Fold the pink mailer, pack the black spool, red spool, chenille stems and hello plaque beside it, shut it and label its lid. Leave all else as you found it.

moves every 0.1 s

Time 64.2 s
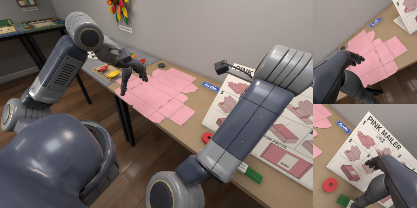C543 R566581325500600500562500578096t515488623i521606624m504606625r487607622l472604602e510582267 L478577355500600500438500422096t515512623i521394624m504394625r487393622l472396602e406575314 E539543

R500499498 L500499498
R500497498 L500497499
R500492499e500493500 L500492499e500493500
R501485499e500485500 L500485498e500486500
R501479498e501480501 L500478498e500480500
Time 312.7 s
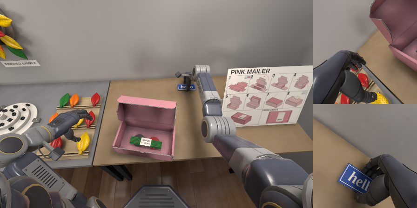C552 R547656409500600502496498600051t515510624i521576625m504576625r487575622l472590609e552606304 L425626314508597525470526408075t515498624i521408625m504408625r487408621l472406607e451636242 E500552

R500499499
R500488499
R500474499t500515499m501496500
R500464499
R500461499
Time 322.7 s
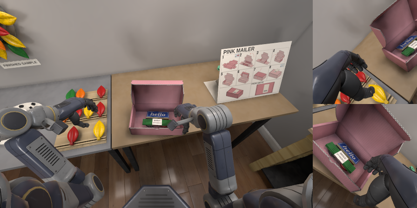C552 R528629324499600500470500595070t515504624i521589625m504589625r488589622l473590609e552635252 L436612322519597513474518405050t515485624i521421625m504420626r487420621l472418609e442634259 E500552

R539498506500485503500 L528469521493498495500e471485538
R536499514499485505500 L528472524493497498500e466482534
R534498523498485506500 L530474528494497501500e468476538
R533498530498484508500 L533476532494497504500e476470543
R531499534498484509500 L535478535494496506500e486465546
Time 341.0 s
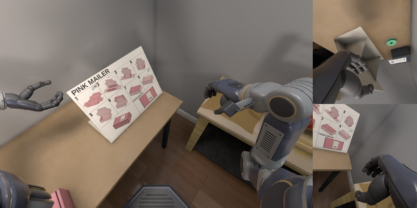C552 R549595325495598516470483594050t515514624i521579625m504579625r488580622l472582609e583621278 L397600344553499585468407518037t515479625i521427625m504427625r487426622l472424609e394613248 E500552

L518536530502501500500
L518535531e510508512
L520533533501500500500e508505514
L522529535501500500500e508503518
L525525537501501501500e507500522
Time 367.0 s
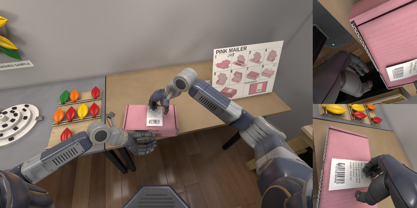C552 R503637346508599490414512549050t515514624i521580625m504578625r488580622l472582609e584602299 L496644313596514524510402517021t515471624i521435625m504435625r487434622l472433609e391608255 E500552

L500502514
L500501512500500500500
Rm499517503 L500501507
L500500502
hold
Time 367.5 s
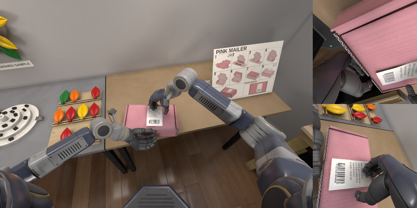C552 R503637346508599490414512549050t515514624i521580625m504578625r488580622l472582609e584602299 L496645318596514525510402517021t515471624i521435625m504435625r487434622l472433609e392609258 E500552

hold
Rm500517503
Rm500518503
L500501501
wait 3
R500505490
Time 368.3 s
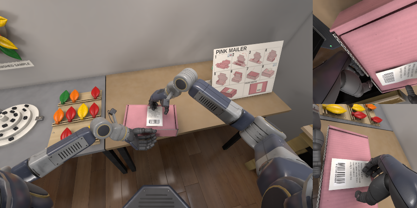C552 R503637346509599490414512550050t515514624i521580625m504579625r488580622l472582609e584602299 L496645318596514525510402517021t515471624i521435625m504435625r487434622l472433609e392609259 E500552

R500503480m499519503
R499504471 L499500499
R499506465m501509502
R499507462m502502501 Lt500500501
R500508463m503496501e506508487
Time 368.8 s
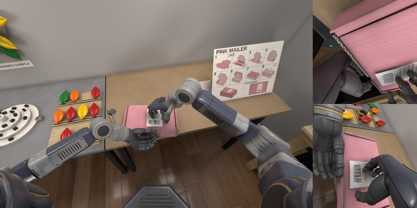C552 R502636331507599492414511551060t515514624i521580625m500599626r488580622l472582609e587607292 L495645318596514525510402517021t515471624i521435625m504435625r487434622l472433609e392609258 E500552

R501508466m504490502
R500506472m504486501
R495498487m504484501
R491490505m503485499
R490489526m501491498
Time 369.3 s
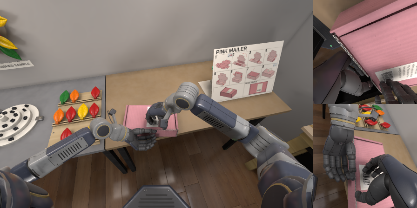C552 R500634326509599489414513549051t515514624i521580625m506580627r488580622l472582609e587608292 L496646318596514525510402517021t515471625i521435625m504435625r487434622l472433609e392609258 E500552

R493495539m499497498
R495499541
R496500536e490487516
R498505524 Lt500500499
R499510511
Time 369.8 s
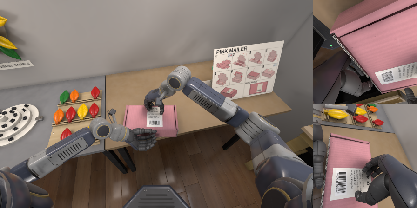C552 R497635344510599488414515549050t515514624i521580625m504579625r488580622l472582609e580601301 L496645318596514525510402517021t515471624i521435625m504435625r487434622l472433609e392609257 E500552

R500510494
R500506482
R501504473
R501504468m500502501
R500503466e508509488
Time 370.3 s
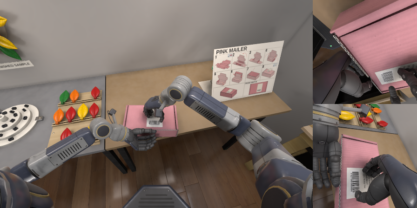C552 R497637333509599489414513549050t515514624i521580625m504578625r488580622l472582609e582606297 L496645318596514525510402517021t515471624i521435625m504435625r487434622l472433609e392609258 E500552

R500503466m500503501
R501503469
R503502475
R513496485
R522491497m500501501
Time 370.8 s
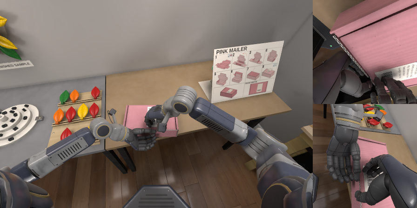C552 R501636322509599489414514549051t515514624i521580625m504581625r488580622l472582609e586609291 L496645318596514525510402517021t515471624i521435625m504435625r487434622l472433609e392609258 E500552

R523489514m500499500
R519492528
R513496539e502486513
R508499543e497485516
R505503535e495490512
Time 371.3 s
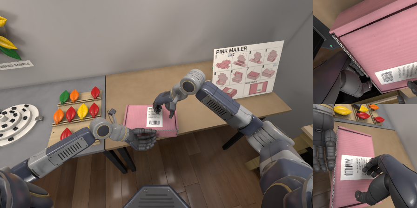C552 R508634341510599488414514549051t515514624i521580625m504580625r488580622l472582609e589604294 L496646318596514525510402517021t515471624i521435625m504435625r487434622l472433609e392609257 E500552

R503507521e496496506
R502508504
R501508490 Lt501500501
R500505477
R500504467
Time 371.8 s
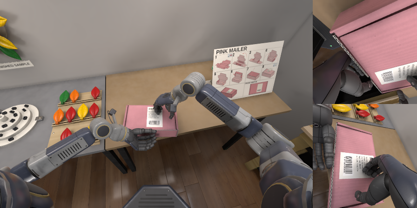C552 R509637338509599489414513549050t515514624i521580625m504579625r488580622l472582609e589605293 L496646318596514525510402517021t515471625i521435625m504435625r487434622l472433609e392609258 E500552

R500504464
R500503464499500500500
R500503467e506508486 Lt500500499
R500503473
R500502483m501502501
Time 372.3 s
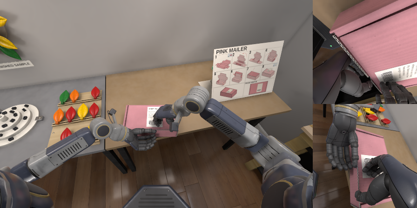C552 R509637323509599489414513549050t515514624i521580625m504579625r488580622l472582609e592610285 L496645318596514525510402517021t515471624i521435625m504435625r487434622l472433609e392609258 E500552

hold
Rm501502502
hold
R500500497t500496500i500504500m500507502r500505500l500505500 L500498498t500505501i500495500m500495500r500495500l500495500
R501488497t500489500i500511500m500516501r500512500l501509500 L497491491t500515500i500487500m500486500r500489500l500487500e494494497
R504475499500501500500m500518500r500511500 L493483484t500522500i500479500m500483500r500482500l500479500e489489490
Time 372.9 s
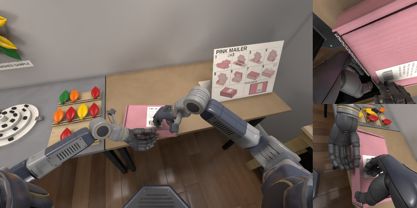C552 R509635322509599489414514549059t515510624i521584625m504585626r488585622l472587609e592610285 L495644316596514525510402517031t515476625i521430625m504430625r487430622l472428609e391607257 E500552

R516469503502506501500m500509499 L486475485501498500500t500521500i500479500m500479500r500485500l500480499e486486485
R529472505503511502500m500500499l499502499 L479470490501496500500r500485500l501488498e485483482
R540479507505514502500m500496499 L473467497501495501500l501495499e485482480
R545485509506516503500m500497500l499503499 L470465503502494501500e487482480
R546488507506517503500 L468466507502494500500r500498499e488483480
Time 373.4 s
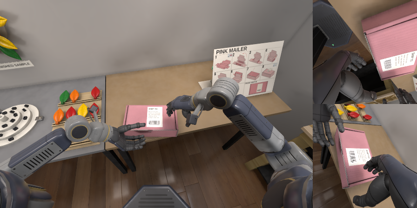C552 R525622326503600495426506567073t515503624i521590625m504591625r488591622l473590609e601608277 L482628313593515532510402516073t515497624i521409625m504409625r487409622l473408608e383598246 E500552

R546488505506517503500 L467469509502493500500e490483481
R545488502506517503500 L464473512503493502500
R542489498506516503500 L462476514503493502500
R535490495505512503500 L461480516503492502500
R525493495503509502500 L461482517503492503500
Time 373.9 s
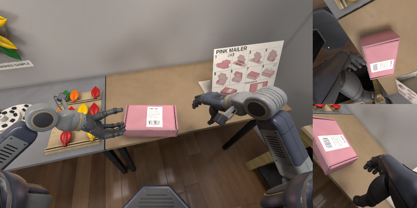C552 R548616328496600506449493586073t515503624i521590625m504591625r488591622l472593608e605614256 L462613321588516546511401513073t515497624i521409625m504409625r487409621l473409609e379590237 E500552

R513497497502505501500 L463484516503493503500
R504499499 L467486515503494502500e497490491
L474489512503495502500
L481491508502496501500
L490495503
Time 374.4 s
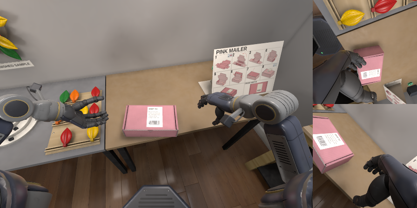C552 R551616327495600508453491588073t515503624i521590625m504591625r488591622l472593608e604615253 L445607328582517555514401510073t515497624i521409625m504409625r487409621l473409609e378585233 E500552

hold
hold
hold
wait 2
L502499498
hold
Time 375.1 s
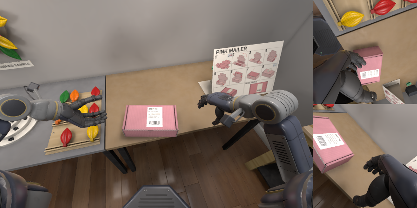C552 R551616327496600508453491588073t515503624i521590625m504591625r488591622l472593608e604615253 L445606328581517556514401510073t515497624i521409625m504409625r487409621l473409609e378585232 E500552

hold
hold
hold
hold
hold
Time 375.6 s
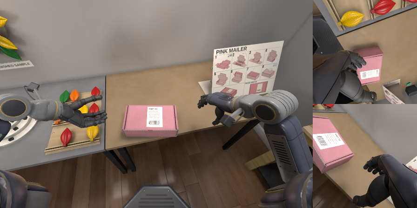C552 R551616327496600508453491588073t515503624i521590625m504591625r488591622l472593608e604615253 L445606328581517556514401510073t515497624i521409625m504409625r487409621l473409609e378585232 E500552

hold
hold
hold
hold
hold
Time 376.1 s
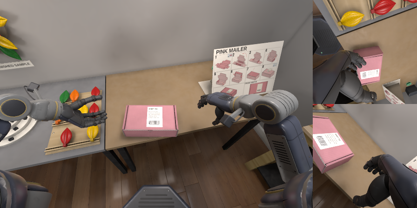C552 R551616327496600508453491588073t515503624i521590625m504591625r488591622l472593608e604615253 L445606328581517556514401510073t515497624i521409625m504409625r487409621l473409609e378585232 E500552

done
